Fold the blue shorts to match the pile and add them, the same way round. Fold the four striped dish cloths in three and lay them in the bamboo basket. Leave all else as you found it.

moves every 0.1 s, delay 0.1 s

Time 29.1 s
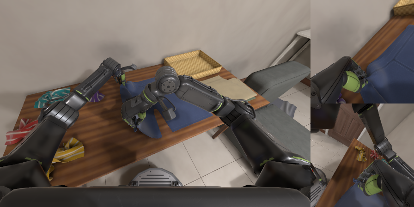C552 R484598301490599496403489479000t512533624i522547625m503550626r487548622l472549609e578586303 L451626393499600501518501402000t516468624i521454624m504457623r488453622l472451609e420584300 E500552

R515487505499500502500 L504494500
R510492503 L503496500
hold
hold
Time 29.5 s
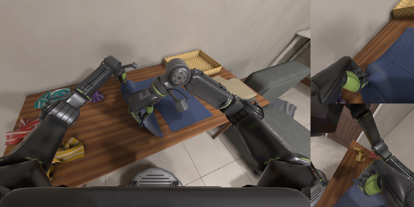C552 R489593303488599494403487479000t512533624i522547625m503550626r487548622l472549609e583584302 L452624394499600501518501402000t516468624i521454624m504457623r488453622l472451609e421584301 E500552

R500499499
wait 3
L501498498
hold
L500498498
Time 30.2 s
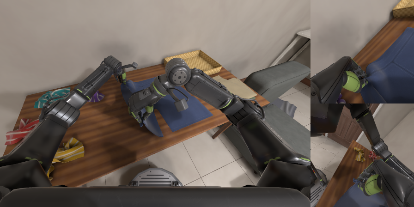C552 R489593304488599494403487479000t512533624i522547625m503550626r487548622l472549609e583584302 L452624394499600501518501402000t516468624i521454624m504457623r488453622l472451609e421584301 E500552

L500498498
hold
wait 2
B501498500
B504491500
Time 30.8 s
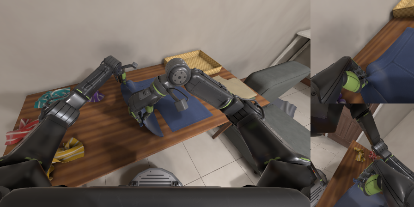C552 R489593304488599494403487479000t512533624i522547625m503550626r487548622l472549609e583584302 L452624393499600501518501402000t516468624i521454624m504457623r488453622l472451609e421584301 E500552

B508480500
B513468500
B517458500
R505499500 B520450500
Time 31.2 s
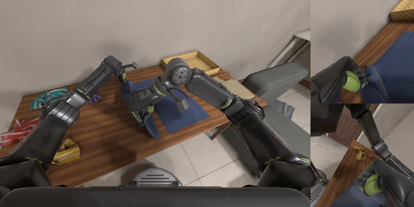C552 R491593304488599494403487479000t512533624i522547625m503550626r487548622l472549609e586584303 L454624394500600501518501402000t516468624i521454624m504457623r488453622l472451609e424584302 E500552

B523444500
B524441500
B524441500
B524443500
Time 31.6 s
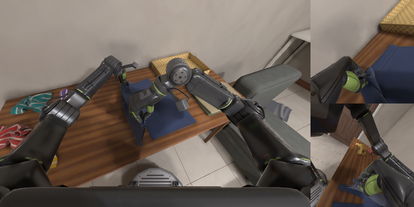C552 R490593304488599494403487479000t512533624i522547625m503550626r487548622l472549609e583584302 L453624393499600501518501402000t516468624i521454624m504457623r488453622l472451609e421584301 E500552

B522447500
B519454500
B515463500
B511474500
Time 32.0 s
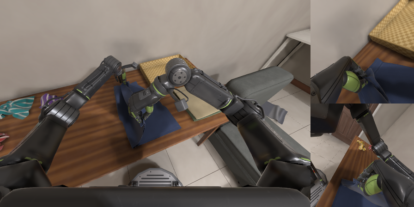C552 R489593303487599494403487479000t512534624i522547625m503550626r487548622l472549609e582584301 L452624393499600501518501402000t516468624i521454624m504457623r488453622l472451609e420584300 E500552

B506485500
hold
hold
hold
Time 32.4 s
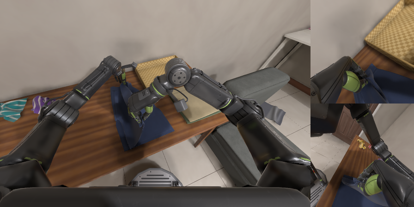C552 R489593303488599494403487479000t512534624i522547625m503550626r487548622l472549609e581584302 L451624393499600501518501402000t516468624i521454624m504457623r488453622l472451609e419584300 E500552

hold
hold
hold
hold
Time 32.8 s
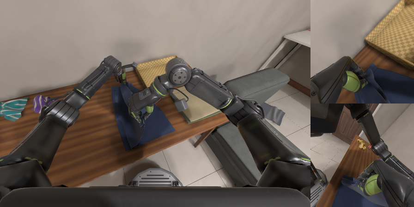C552 R489593304488599494403487479000t512534624i522547625m503550626r487548622l472549609e583584302 L452624393499600501518501402000t516468624i521454624m504457623r488453622l472451609e421584301 E500552

hold
hold
hold
hold
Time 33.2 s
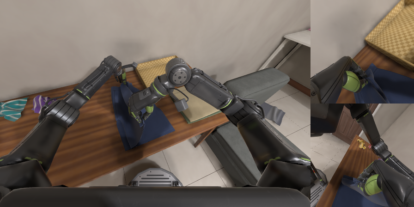C552 R489593303488599494403487479000t512534624i522547625m503550626r487548622l472549609e583584302 L452624393499600501518501402000t516468624i521454624m504457623r488453622l472451609e421584301 E500552

R499498498 L498497498500500501500
R496497497 L495495497499500502500
R492496496 L489491496499500503500
R489494494 L485489495498500504500
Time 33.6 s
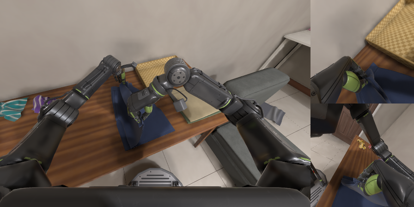C552 R488593303488599494403487479000t512534624i522547625m503550626r487548622l472549609e582584302 L451623393498600500518500402000t516468624i521454624m504457623r488453622l472451609e420583301 E500552

R488493493 L482488494497500505500
R488494493 L481488493497500505500
R489495494501500501500 L481489492498500505500
R489495494 L481490492498500505500
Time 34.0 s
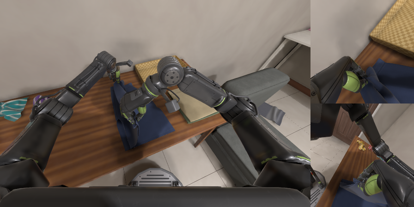C552 R483591301488599494403487479000t512534624i522547625m503550626r487548622l472549609e577583304 L442619390490599496518498402000t516468624i521454624m504457623r488453622l472451609e417581300 E500552

R490495494 L481490492498500504500
R490495495 L481490492498500503500
R491495495 L480490492499500503500
R492496495 L480491492499500503500
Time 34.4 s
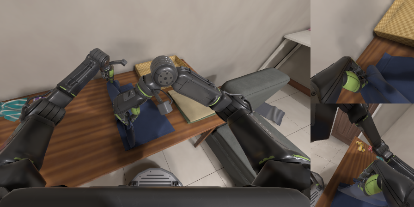C552 R478589299487599495403486479000t512534624i522547625m503550626r487548622l472549609e573582306 L434615387485599494518497402000t516468624i521454624m504457623r488453622l472451609e412579298 E500552

R492497495 L481492492499500502500
R493497496 L483492492499500502500
R495497496 L487494493499500502500
R498498497 L492496495
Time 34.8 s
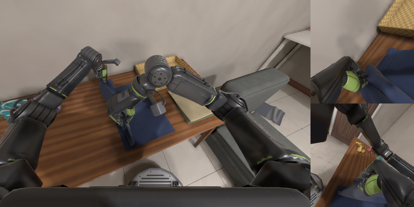C552 R475588297487599495403486479000t512534624i522547625m503550626r487548622l472549609e569581307 L425612384482598493518496402000t516468624i521454624m504457623r488453622l472451609e407578295 E500552

hold
L500498499
hold
hold
hold
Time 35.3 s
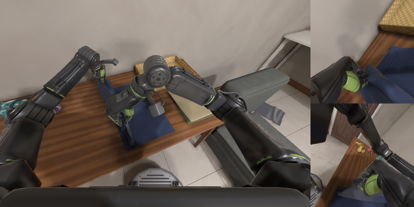C552 R474588297487599495403486479000t512534624i522547625m503550626r487548622l472549609e568581307 L424612383481598492518496402000t516468624i521454624m504457623r488453622l472451609e405577295 E500552

hold
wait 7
R497497496 L500498498500500501500
R491495494 L499498498
R483493491 L497498498499500501500
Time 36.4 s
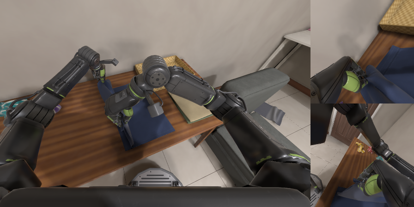C552 R473587296487599495403486479000t512534624i522547625m503550626r487548622l472549609e568581307 L424612383481598492518496402000t516468624i521454624m504457623r488453622l472451609e405577295 E500552

R479492489 L496498497499500502500
R481493489 L497497497
R486495491500501500500 L499497498499500502500
R495498495499501501500 L501498499499500503500
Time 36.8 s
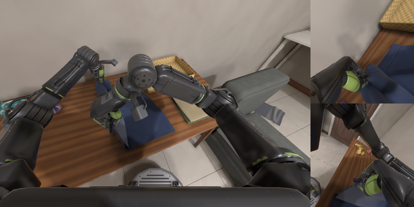C552 R465585293487599495403487479000t512534624i522547625m503550626r487548622l472549609e560578309 L422612383479597491519495402000t516468624i521454624m504457623r488453622l472451609e405577294 E500552

R503500500 L503500500499500504500
R511504503499500502500 L505501501498500505500
R517508505499500503500 L507503501498500505500
R521511507499500503500 L509505501498500505500
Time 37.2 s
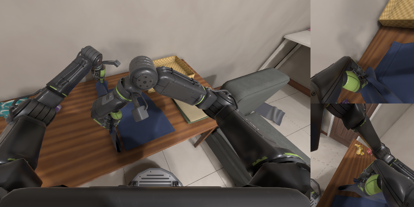C552 R466586293485599493403484480000t512534624i522547625m503550626r487548622l472549609e560579308 L423612383473596489519494402000t516468624i521454624m504457623r488453622l472451609e407576296 E500552

R524513508499500502500 L509506502498500505500
R524513507499500502500 L509506503498500505500
R522513507499500503500 L508506502499500505500
R519513507499500503500 L508505502499500504500
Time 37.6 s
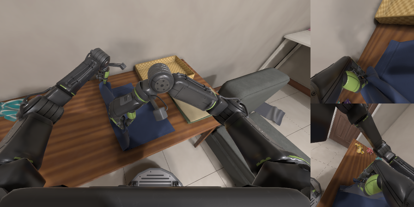C552 R475592297481598492404480480000t512534624i522547625m503550626r487548622l472549609e571585304 L426615384466593486519492402000t516468624i521454624m504457623r488453622l472451609e411577299 E500552

R518513506499500503500 L508505502499500504500
R518513505499500503500 L508504502499500503500
R518513505499500503500 L508504501499500503500
R518514505499500503500 L508504502498500504500
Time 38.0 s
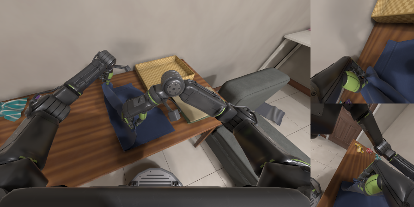C552 R483598300477597490405475480000t512534624i522547625m503550626r487548622l472549609e581591299 L429618385461591484520491402000t516468624i521454624m504457623r488453622l472451609e416577301 E500552

R517514505498500503500 L508504502498500504500
R517514505498500504500 L508504502499501503500
R516515506499500504500 L507504502499501503500
R515516505499500503500 L507504502499500504500
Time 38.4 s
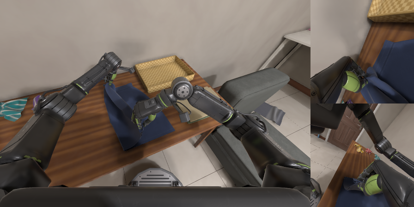C552 R490605303472595488407470481000t512534624i522547625m503550626r487548622l472549609e589596293 L431620387457588482520490402000t516468624i521454624m504457623r488453622l472451609e420577303 E500552

R515516505499500503500 L508504502499500504500
R515515505499500503500 L508504502499500503500
R514514504498500503500 L507504501499500503500
R510511502499500502500 L505502501
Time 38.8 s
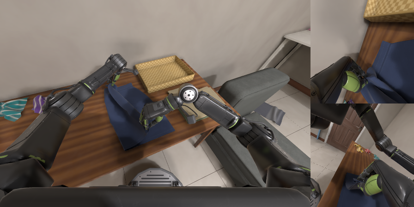C552 R496612305467594487408465481000t512534624i522547625m503550626r487548622l472549609e595599286 L434623388452586480521489403000t516468624i521454624m504457623r488453622l472451609e426577305 E500552

R506507501 L503501500500500501500
R503503500500500500500 L500499500500500501500
L500499499
hold
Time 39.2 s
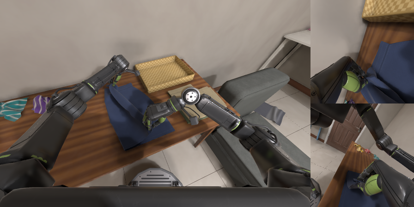C552 R498615306466593486409464482000t512534624i522547625m503550626r487548622l472549609e597600283 L435624388451585480521489403000t516468624i521454624m504457623r488453622l472451609e428577306 E500552

hold
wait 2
R499499499
hold
hold
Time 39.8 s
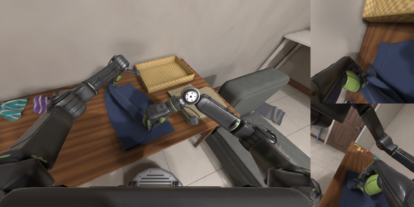C552 R498615306466593486409464482000t512534624i522547625m503550626r487548622l472549609e597601283 L435624388450585480521489403000t516468624i521454624m504457623r488453622l472451609e428577306 E500552

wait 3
R502500500500500501500 L501500499
R504503501499500502500 L502501500
R508507502499500503500 L504502500
R511510504499500504500 L505502501500499501500
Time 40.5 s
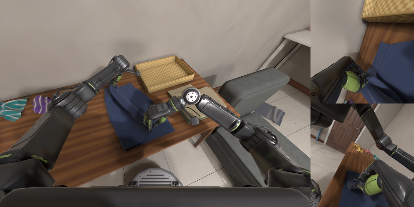C552 R499616307464592485409462482000t512534624i522547625m503550626r487548622l472549609e597601282 L436624388451585480521489403000t516468624i521454624m504457623r488453622l472451609e429578306 E500552

R512512505499499505500 L505503501
R513513505498499505500 L506504501
R513513505498500505500 L506504500500500501500
R513513505499500505500 L506504500
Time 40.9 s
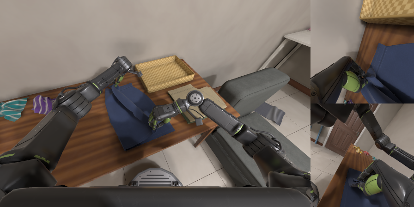C552 R504621309458589483413455482000t512534624i522548625m503550627r487548622l472549609e599603278 L438626389450584479522489403000t516468624i521454624m504457623r488453622l472451609e432578307 E500552

R512513504499499505500 L506504501
R512513505499499504500 L506504501501499501500
R513513505498500504500 L505504501
R513513505498500505500 L505504501
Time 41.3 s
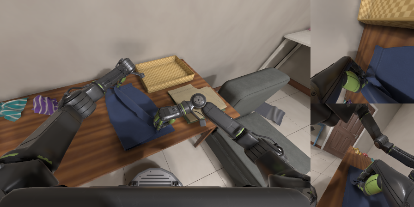C552 R509627312452585481416449482000t512534624i522548625m503551627r487548622l472549609e601606273 L441629390449583479523490403000t516468624i521454624m504457623r488453622l472451609e436578308 E500552

R512512505499499505500 L505504500
R511511504499499504500 L505503500500499501500
R508508503499500503500 L504502500
R505505502499500502500 L502500500
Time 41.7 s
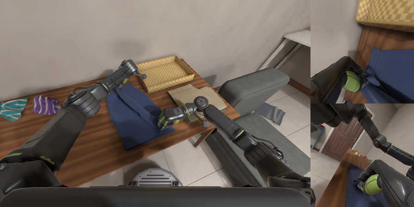C552 R514632314446581478420442483000t512534623i522548625m503551627r487549622l472549609e600608271 L443631391448583479524490403000t516468624i521454624m504457623r488453622l472451609e440578308 E500552

R502502500 L500500499
hold
L499499499
hold
Rt509543477i496476487r500499499 Lt505458478i497522487m502508495
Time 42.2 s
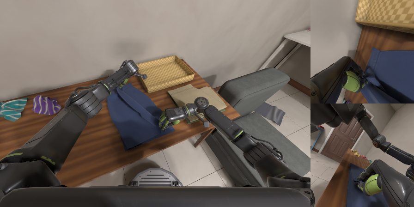C552 R514633314445580478421441483000t512534623i522548625m503551627r487549622l472549609e600608270 L444631391448583478524490404000t516468624i521454624m504457623r488453622l472451609e442578308 E500552

Rt507531487i498488494m502494495r500507501l498507501 Lt503469486i499510494m500497499r499492501l498493502
Rt504503498i500512501m501516500r499518501l498519502 Lt500496498i500486501m499478503r499480501l498478502
Rt503481501i500528501m501525499r499525500l501531500 Lt499518501i501468502m500468503r499471500l500471500
Rt504474502i501527500m500522499r501524498l502524499 Lt499525502i503470500m500470501r500480499
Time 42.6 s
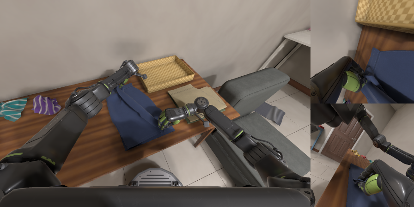C552 R514633314445581478421441483006t513537622i520555626m504560626r486561623l470563611e600608270 L444631391448583479524490403005t516464622i519444625m503443625r486439623l470436612e442578308 E500552

Ri501522499m500516499r502514498 Lt499522501m501484499r501490499
Rt500492500i500509499m500507499r501507499l501505499 Lt500508500i500494499m501493499r501493499l502494499
Ri500503500r500502500 Lt500501500
Rt500501500 Li500501500
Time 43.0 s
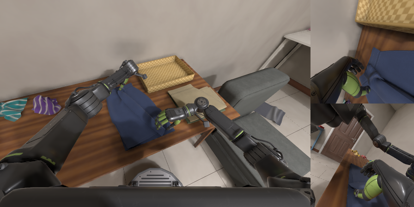C552 R514633314445581478421441483053t515512625i521581625m504581625r487581621l472582610e600608270 L444631391448583479524490403054t515488624i521419625m504420625r487421622l472418610e442578308 E500552

Rt500501500i500499500 Li500501500
hold
R500499499
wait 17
L499499499
hold
hold
hold
R498499498501500498500 L496498497501500498500
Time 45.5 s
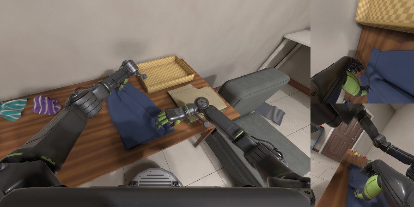C552 R514633314445581478421441483052t515513625i521580625m504581625r487581621l472583609e600608270 L443631391448583479524490403053t515487624i521420625m504419625r487419621l473417609e442578308 E500552

R495498498502500496500 L493498495502500496500e481501497
R491498497503500492500 L487499491503499492500
R489498496505501488500 L483499489504499489500
R489498495505501486500 L480499488505499488500
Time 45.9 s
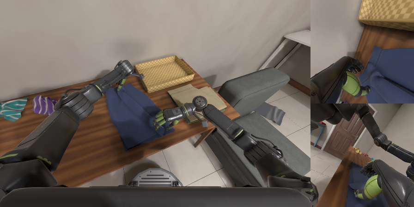C552 R512633314452586481416449481052t515513625i521580625m504581625r487581621l472583609e600607271 L440631389455588481524492403053t515487624i521420625m504419625r487419621l473417609e433579307 E500552

R489498496505501486500 L482499489506498488500
R490499496506501486500 L485500490506498487500
R491499496506501486500e498489515 L488500491505499487500
R493500496506501486500 L490501492505499488500
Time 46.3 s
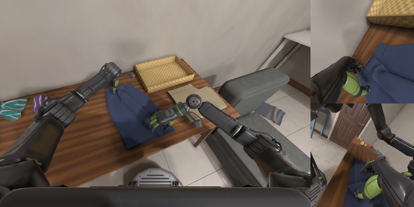C552 R509634313472595489407470479052t515513625i521580625m504581625r487581621l472583609e600604276 L434632385473596489525496403053t515487624i521420625m504419625r487419621l473417609e418583300 E500552

R494502497506500486500 L492503493505498488500
R495505497505500486500 L493508493505498488500
R496508497506500486500 L494512494505498489500
R496509497506500486500 L495514495505498489500
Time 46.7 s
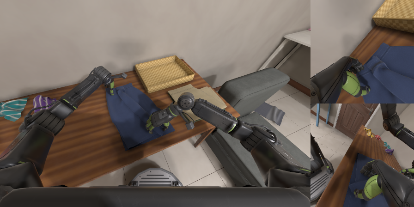C552 R507636312492600497403492479052t515513625i521580625m504581625r487581621l472583609e598600283 L431635383490599496526498403053t515487624i521420625m504419625r487419621l473417609e409587292 E500552

R497508498506500487500 L497512496505499489500
R500505499505500490500 L499507497504499492500
R503502500503500493500 L503503499502500495500
R507500502 L508500502501500497500
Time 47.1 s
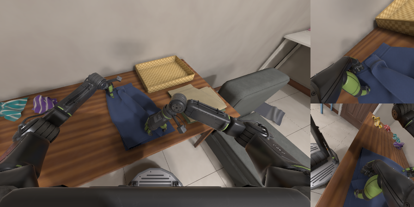C552 R507639312510599504403510479052t515513625i521580625m504581625r487581621l472583609e593599287 L431640382504600502528501404053t515487624i521420625m504419625r487419621l473417609e405591287 E500552

R512499504 L514499504501501499500
R517499506 L519498505
R520499507 L521498506500501500500
R520500507 L521498507500501499500
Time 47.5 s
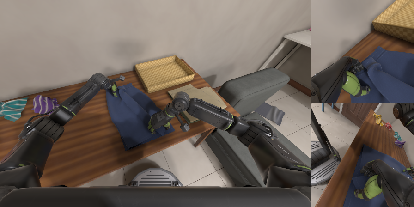C552 R512639314511599505403512479052t515513625i521580625m504581625r487581621l472583609e595598287 L437640384506600502527501404053t515487624i521420625m504419625r487419621l473417609e407592288 E500552

R519500507 L522499506
R517499506 L520499505501502500500
R516499505 L518498505
R515499504 L517498505500502500500e511496509
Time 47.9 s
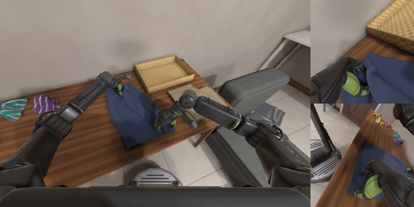C552 R520639317511599505403512479052t515513625i521580625m504581625r487581621l472583609e600596285 L445640387506600503524501403053t515487624i521420625m504419625r487419621l473417609e413592292 E500552

R515500505 L518499505500502500500
R514500505 L517499505500502500500
R513499504 L517499505500502500500
R513499504 L517498505501502500500
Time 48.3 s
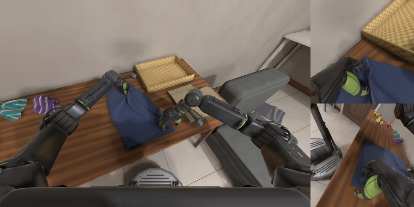C552 R526640320511599505403512479052t515513625i521580625m504581625r487581621l472583609e604594283 L453640389507600502522501402053t515487624i521420625m504419625r487419621l473417609e418591295 E500552

R514499504 L517499504
R513499504 L516499504500501500500
R511499503 L515498504500502500500
R508499502 L512498503
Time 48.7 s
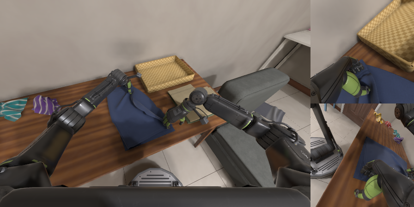C552 R531640322511599505403512479052t515513625i521580625m504581625r487581621l472583609e607593281 L460640392507600502519501402053t515487624i521420625m504419625r487419621l473417609e424591298 E500552

R505499501 L507499501
R502499500 L503499500
hold
hold
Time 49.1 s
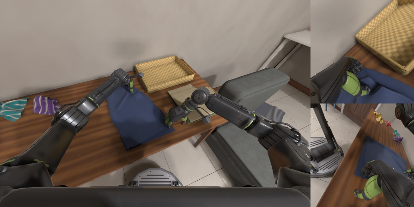C552 R533640322511599505403512479052t515513625i521580625m504581625r487581621l472583609e608592281 L462640393507600502518501402053t515487624i521420625m504419625r487419621l473417609e427591299 E500552

hold
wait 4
R502494500499500502500 L503494500500501501500
R504487501499501504500 L507489500499501502500
R507479503497503507500 L510481500499500504500
